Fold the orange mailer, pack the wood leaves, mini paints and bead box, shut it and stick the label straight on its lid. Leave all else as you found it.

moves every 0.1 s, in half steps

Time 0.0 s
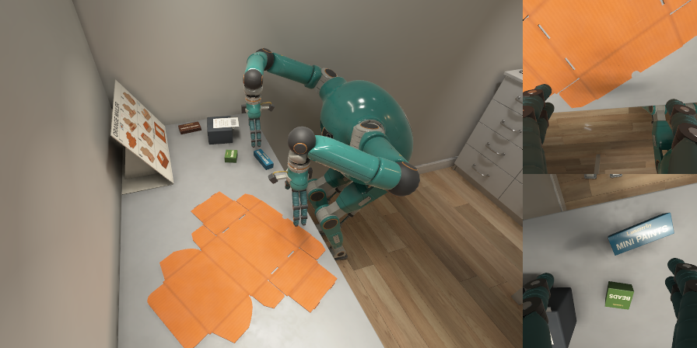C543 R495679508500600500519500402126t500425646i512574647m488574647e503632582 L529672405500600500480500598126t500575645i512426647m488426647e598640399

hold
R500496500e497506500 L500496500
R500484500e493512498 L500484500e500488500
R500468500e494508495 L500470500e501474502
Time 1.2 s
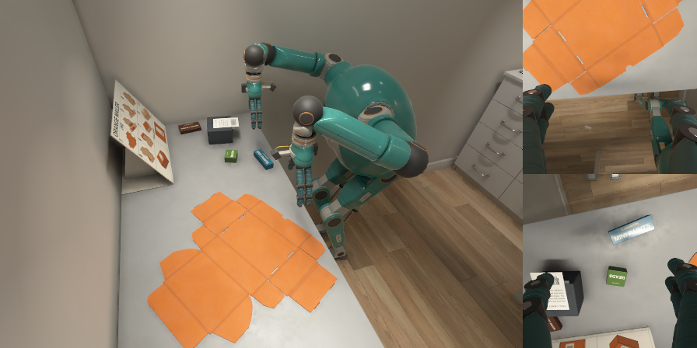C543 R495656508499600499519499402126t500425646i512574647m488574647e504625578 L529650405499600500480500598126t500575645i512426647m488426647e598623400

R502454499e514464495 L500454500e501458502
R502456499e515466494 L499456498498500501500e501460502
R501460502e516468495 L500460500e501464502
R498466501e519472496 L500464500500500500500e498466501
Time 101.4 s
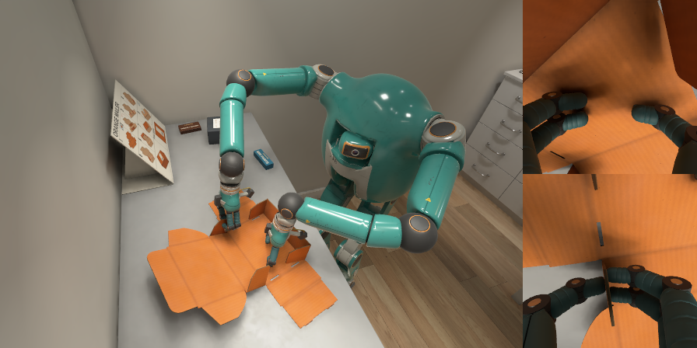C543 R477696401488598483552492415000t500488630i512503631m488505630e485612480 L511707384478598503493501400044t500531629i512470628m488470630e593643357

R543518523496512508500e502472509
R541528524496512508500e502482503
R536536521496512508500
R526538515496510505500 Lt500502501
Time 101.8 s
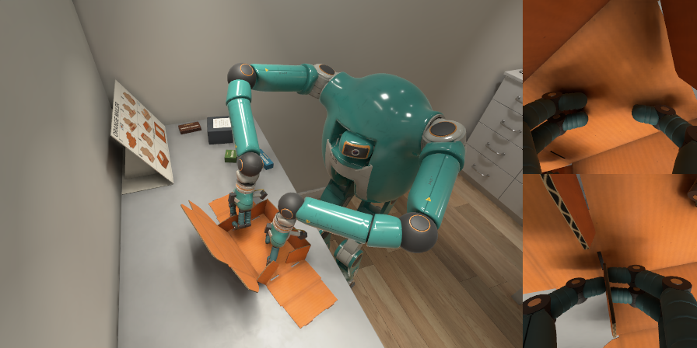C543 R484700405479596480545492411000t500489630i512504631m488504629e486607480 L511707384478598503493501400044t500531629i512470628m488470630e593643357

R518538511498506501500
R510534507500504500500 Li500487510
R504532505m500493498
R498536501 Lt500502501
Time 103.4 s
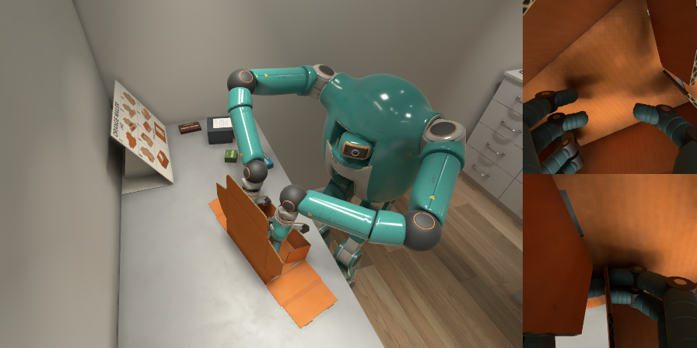C543 R486707405478595479543490410000t500488627i512504626m488503629e485612478 L511701384478598502495501400052t500533631i512458638m488470630e593640356

L483402480502484509500i500508494
L473412471506474511500i500511493
L463420458508466514500t500500499
L455426451510460517500i500504497e503466498
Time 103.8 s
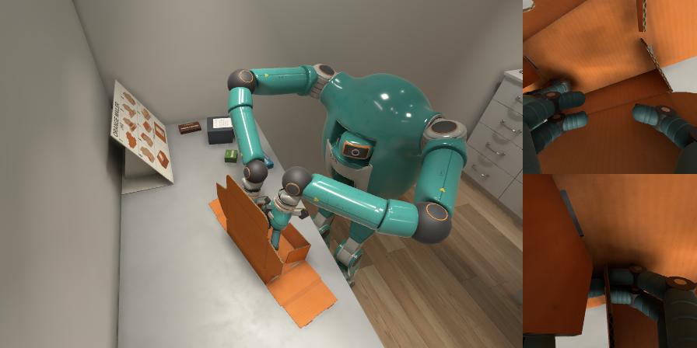C543 R486707405478595479543490410000t500488627i512504626m488503629e485612478 L505678377468595500516505401046t500532630i512468631m488470630e594631354

L449448449508466517500i500502499
L436476448500482513500
L434502452494494512500
L439514459491498512500
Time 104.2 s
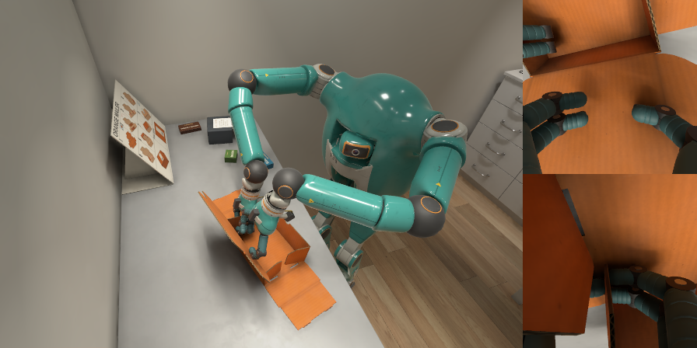C543 R486707405478595479542490410000t500488627i512505626m488503629e486612478 L493672366458591494528507404044t500531629i512469631m488470630e591628356

L454520469494498509500
L469520479496500505500
L482516486498500504500
L490512493t500501501
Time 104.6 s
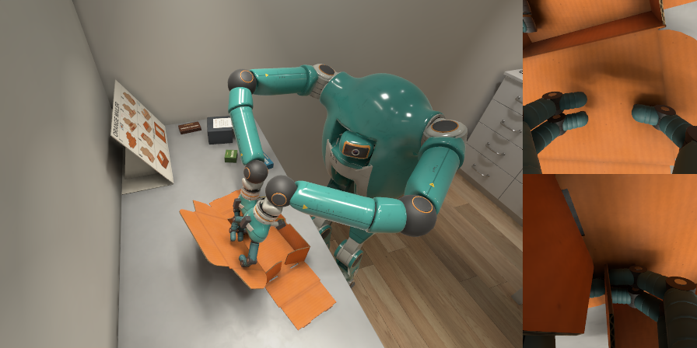C543 R486707405478595479542490410000t500488627i512505626m488503629e486612478 L488674363455589491529506405044t500531629i512469631m488470630e588630358

hold
hold
hold
L536496515506504491500
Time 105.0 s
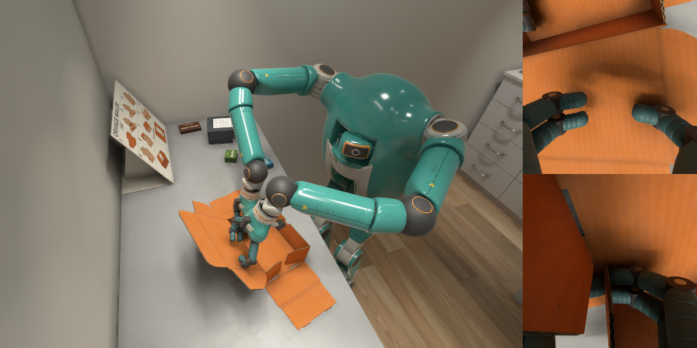C543 R486707405478595479542490410000t500488627i512505626m488503629e486612478 L488674363454589491529506405044t500531629i512469631m488470630e588631358

L576488528512506483500
L597494509517506480500
L602504485517506480500e568492464
L603512470517506480500e575494466
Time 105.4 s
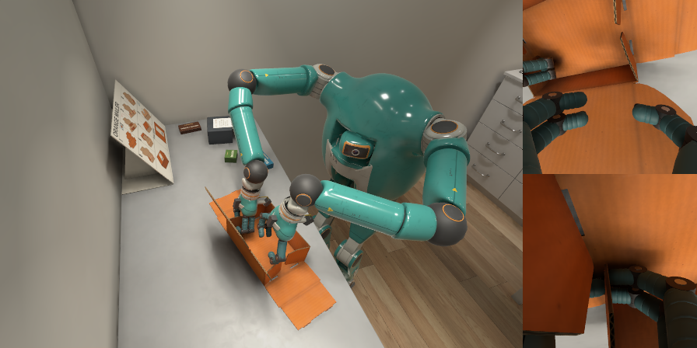C543 R486707405478595479542490410000t500488627i512505626m488503629e486612478 L508672365465594502526511404045t500532630i512469631m488470630e600629351

L601514464517506480500e575500470
L596522455515504484500e573504474
L590530447512504486500
L578538438507502490500
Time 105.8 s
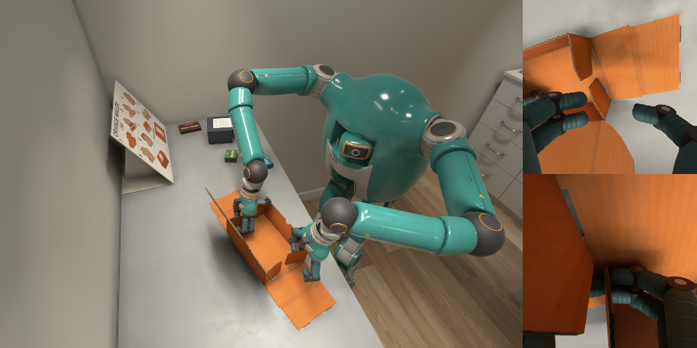C543 R486707405478595479542490410000t500488627i512505626m488503629e485612478 L532677355477597513525519405045t500532630i512469631m488470630e617629346

L567548429504502492500
L560554424
L554550429
L532534453499500498500
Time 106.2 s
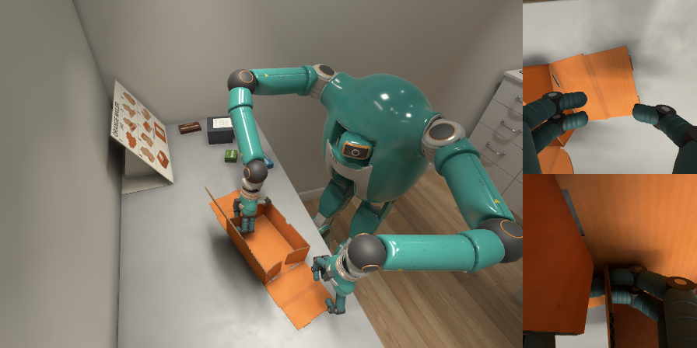C543 R486707405478595479542490410000t500488627i512504626m488503629e485612478 L546687341480597514525519405045t500532630i512469631m488470630e629633344

hold
hold
hold
hold
hold
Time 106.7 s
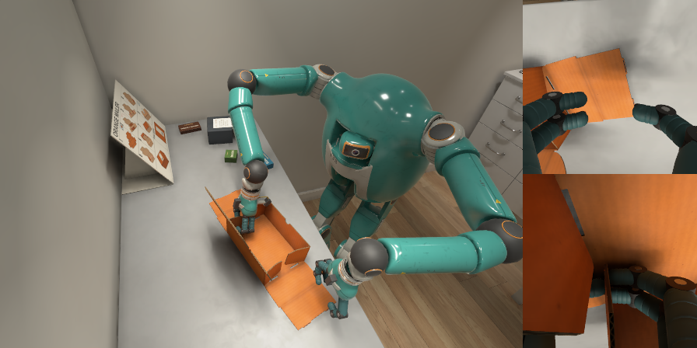C543 R486707405478595479542490410000t500488627i512504626m488503629e485612478 L546688340480597513525518405045t500532630i512469631m488470630e630633344

L495504496
L494506495
hold
hold
hold
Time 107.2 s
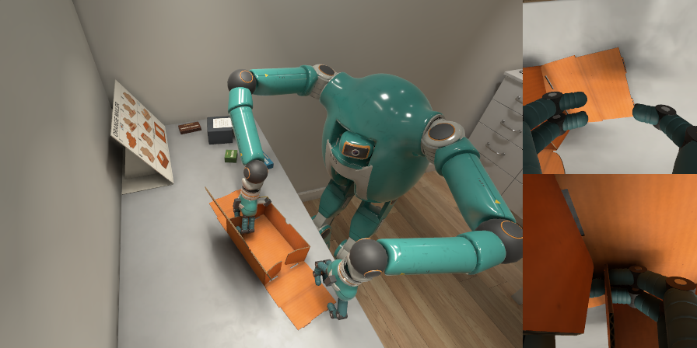C543 R486707405478595479542490410000t500488627i512505626m488503629e485612478 L545688340480597513525518405045t500532630i512469631m488470630e630633344

L492498546499490496500
L487494595497482492500e490486500
L485490612494480492500
L486490611496480491500
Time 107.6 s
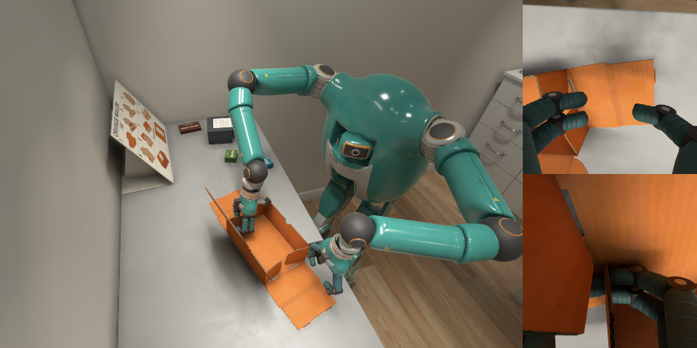C543 R486707405478595479542490410000t500488627i512505626m488503629e485612478 L544686356483598509535514407045t500532630i512469631m488470630e628631344

L486492611498480491500
L487492608497478492500
L485494609496478491500
L486504604498480491500
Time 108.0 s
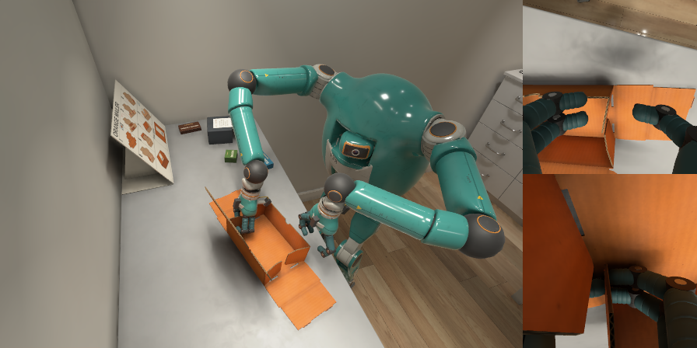C543 R486707405478595479542490410000t500488627i512504626m488503629e485612478 L542684378486599504548510413045t500532630i512469631m488470630e615631346

L491544574498486494500
L495578536500492497500
L485566504e486528508
L470530483
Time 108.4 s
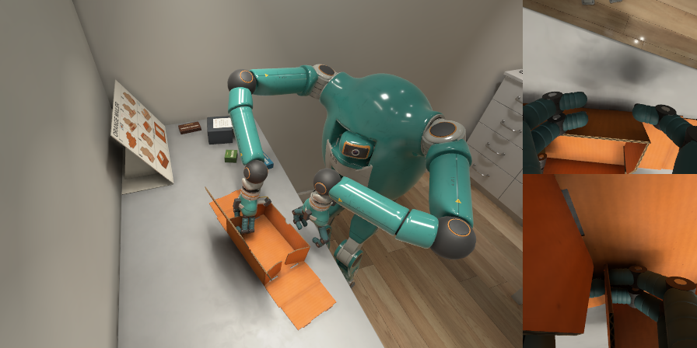C543 R486707405478595479542490410000t500488627i512504626m488503629e485612478 L540695391490600502556507418045t500532630i512469631m488470630e607637349

L466508478500500500500
L474504482
L482502486
Lm500499501
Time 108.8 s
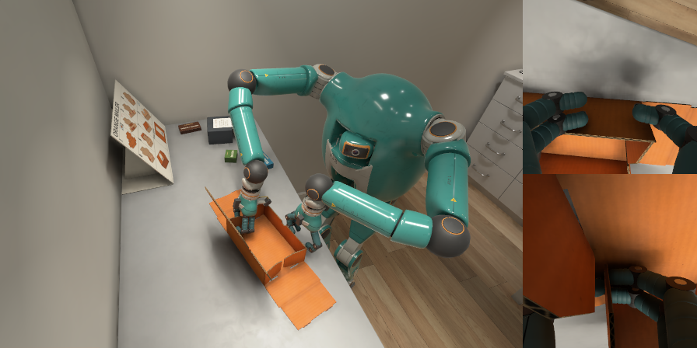C543 R486707405478595479542490410000t500488627i512505626m488503629e485612478 L535696388490600502556507417045t500532630i512469631m488470630e605637350

L503496500
L513484508
L518454511
L517434512
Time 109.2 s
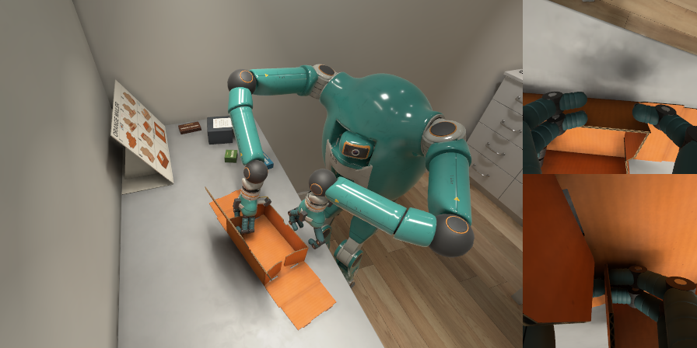C543 R486707405478595479542490410000t500488627i512505626m488503629e485612478 L537691390490599501556507417046t500532630i512469631m488469631e606635349

L508454507
hold
L498502497m500501499
hold
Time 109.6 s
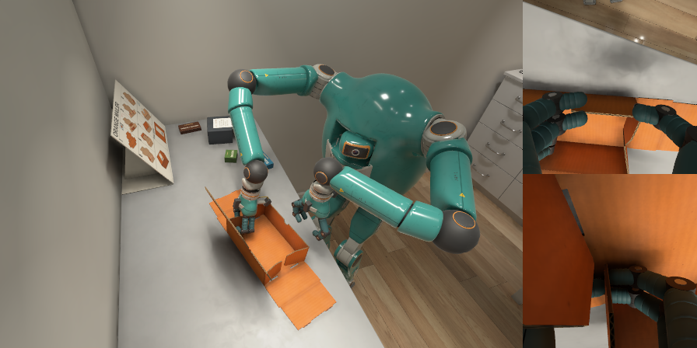C543 R486707405478595479542490410000t500488627i512505626m488503629e485612478 L539684391490599502556507418046t500532630i512469631m488469631e607631349

L494502489502502499500
L483492455504514505500
L473480418507524510500
L468474399508530511500
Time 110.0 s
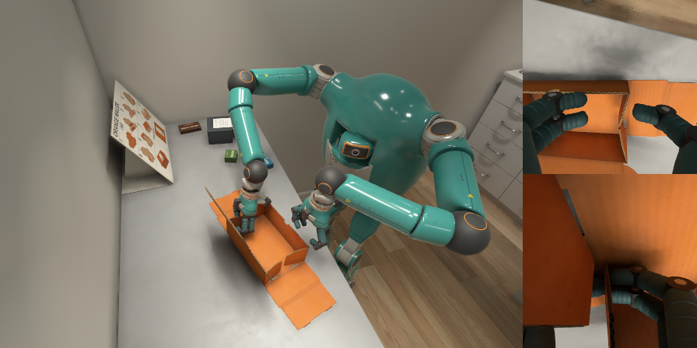C543 R486707405478595479542490410000t500488627i512505626m488503629e485612478 L536682382487599505548511413045t500532630i512469631m488470630e611631347

L467476394507530512500
L477484394507528512500
L493498395504524509500
L515520401502516506500
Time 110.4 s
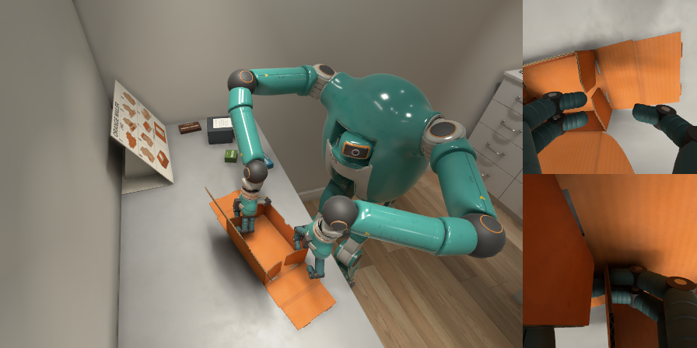C543 R486707405478595479542490410000t500488627i512505626m488503629e485612478 L533678357480597514526519405045t500532630i512469631m488470630e618631346

L535538411500508503500e547506492
L550550417
L552550426499502498500
L531532454
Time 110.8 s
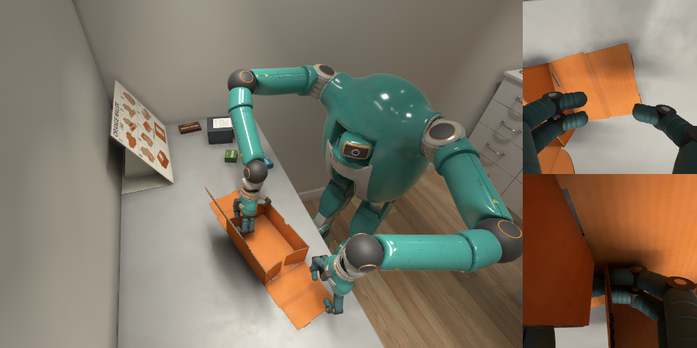C543 R486707405478595479542490410000t500488627i512504626m488503629e485612478 L544687341480597514524519405045t500532630i512469631m488470630e628633345

L508512484
L496504498
hold
L496510498
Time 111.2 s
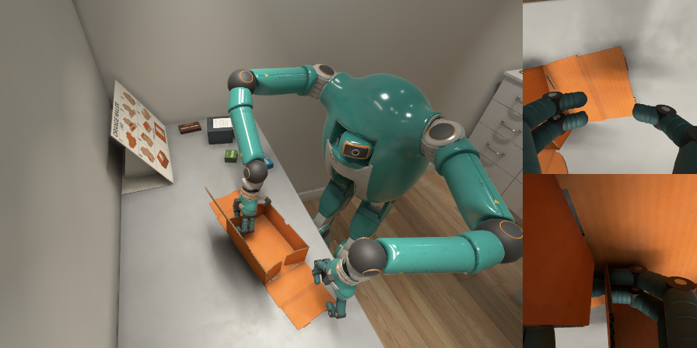C543 R486707405478595479542490410000t500488627i512505626m488503629e486612478 L545688340480597514524518405045t500532630i512469631m488470630e629633344

L495544496
L496580495
L498584497
L496570498
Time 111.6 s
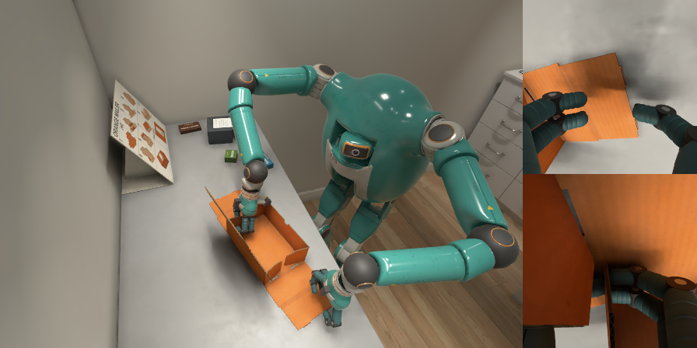C543 R486707405478595479542490410000t500488627i512505626m488503629e485612478 L545702340480597514523518405045t500532630i512469631m488470630e629639345

L497552500
L496536501
L496520498
hold
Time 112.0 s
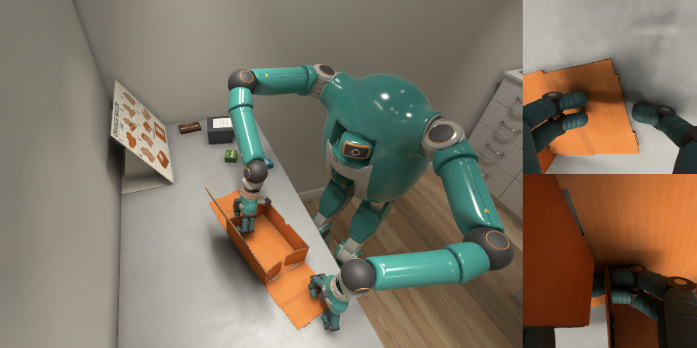C543 R486707405478595479542490410000t500488627i512505626m488503629e486612478 L545707340480597513524517404044t500531628i512469631m488470630e629642346

hold
hold
L491508504
L484504512
L482502513t500501503
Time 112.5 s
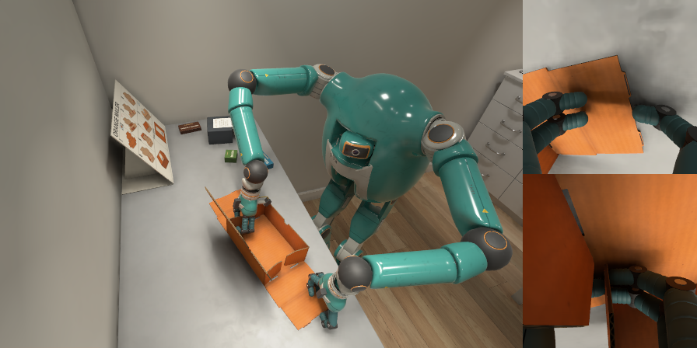C543 R486707405478595479542490410000t500488627i512505626m488503629e485612478 L544707341481597513524517404046t500532629i512469631m488470630e628643346

L488502507
L488504507
L488506507
L489506508
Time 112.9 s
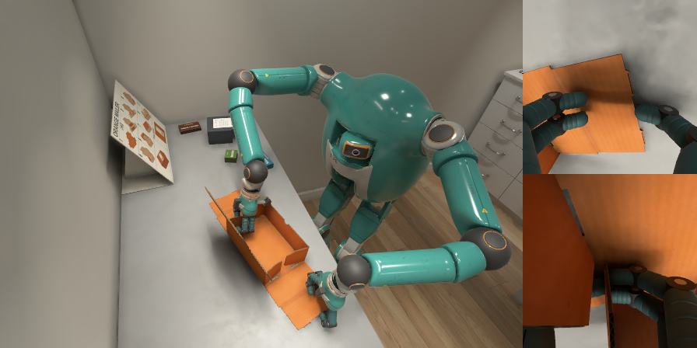C543 R486707405478595479542490410000t500488627i512504626m488503629e486612478 L543706342481597512525517405048t500535630i512469631m488470630e627642346

L487506510t500497500
Lt500495500
L486504508
L486502511t500493499
L486500511t500492499
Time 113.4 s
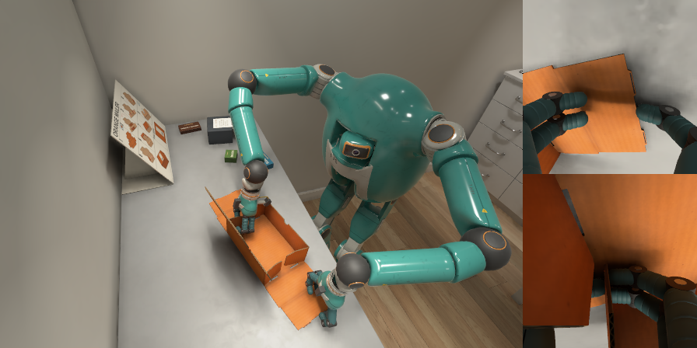C543 R486707405478595479542490410000t500488627i512504626m488503629e485612478 L543706342481597512525517405049t500536631i512469631m488470630e627642346

L486498511t500491498
L486494511t500490498
L484492509t500489497
L484490512t500488496
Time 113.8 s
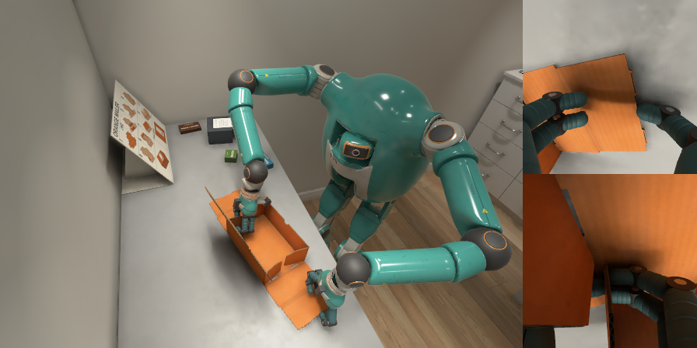C543 R486707405478595480542491410000t500488627i512504626m488503629e485612478 L543705343481597513525517405050t500536632i512469631m488470630e627642346

L484490512t500487496
L484492512t500487495
L482492513t500486495
L482492513t500486494
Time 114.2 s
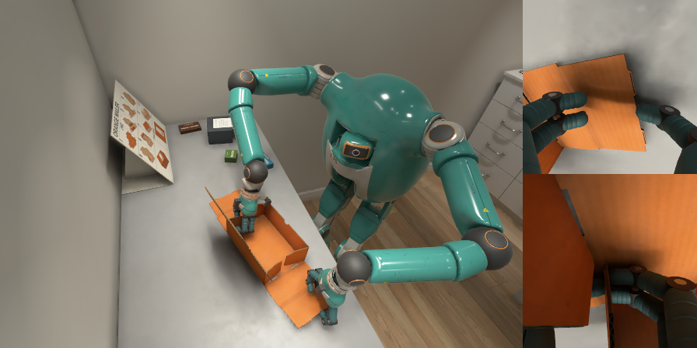C543 R486707405477595480542491410000t500488627i512504626m488503629e485612478 L543703342481597512525517405049t500536631i512469631m488470630e627641345

L484492515t500485494
L484494515
L484494515t500486496
L485494516
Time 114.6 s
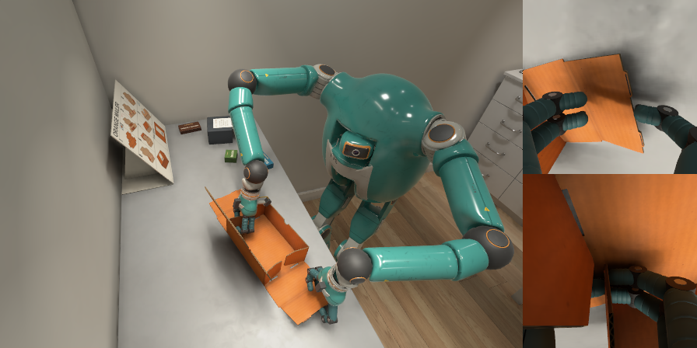C543 R486707405477595480542491410000t500488627i512504626m488503629e485612478 L542701342480597512525517405046t500533628i512469631m488470630e627640345

L485494516t500487497
L485496516t500487498
L486496518
L486496518t500489499
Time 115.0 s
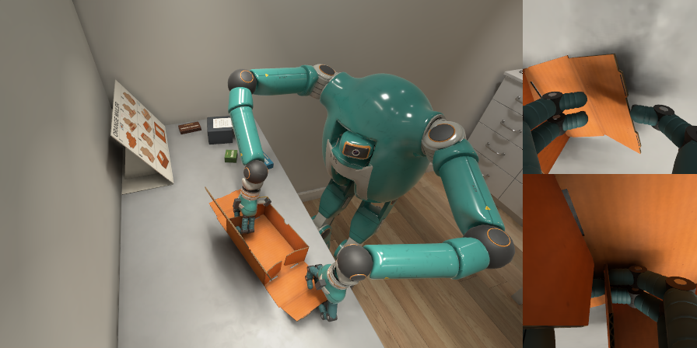C543 R486707405477595479542491410000t500488627i512504626m488503629e485612478 L542699343480597512525517405043t500530628i512469631m488470630e627639345

L484496519
L484496519t500492500
L484496522t500493500
L484496522t500495501
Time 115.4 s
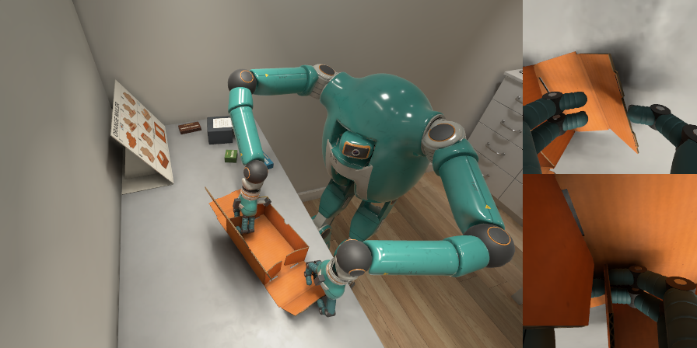C543 R486707405478595479542491410000t500488627i512504626m488503629e485612478 L541695344480597512525517405039t500526627i512469631m488470630e626638345

L486500521t500496501
Lt500498502
Lt500499503
Lt500501503
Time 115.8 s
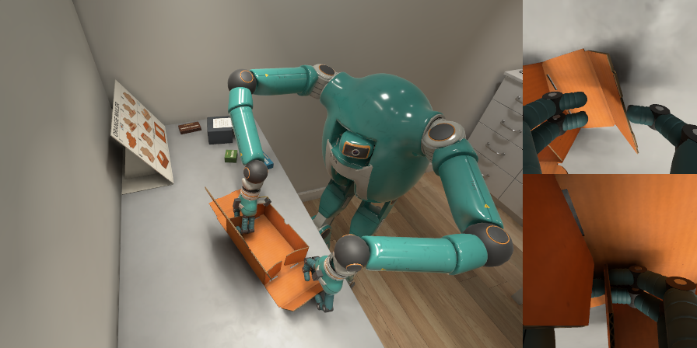C543 R486707405478595479542490410000t500488627i512504626m488503629e485612478 L540694346480597512524517405039t500526627i512469631m488470630e625638345

Lt500501504
Lt500502504
hold
Lt500501503
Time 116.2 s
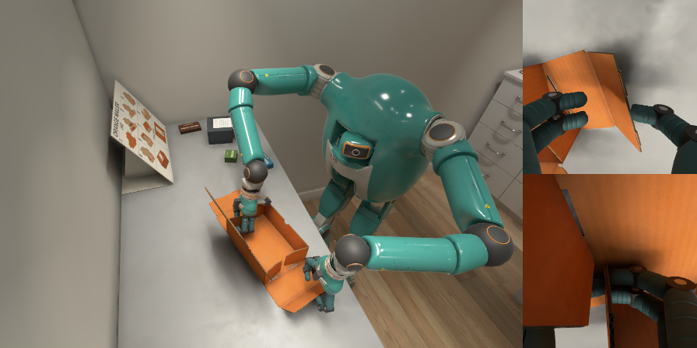C543 R486707405477595479542491410000t500488627i512504626m488503629e485612478 L540694346480597512524517405043t500530629i512469631m488470630e625638345

hold
L500502490503502500500
L509502476508502504500t500499502
L516512465512502506500t500499500
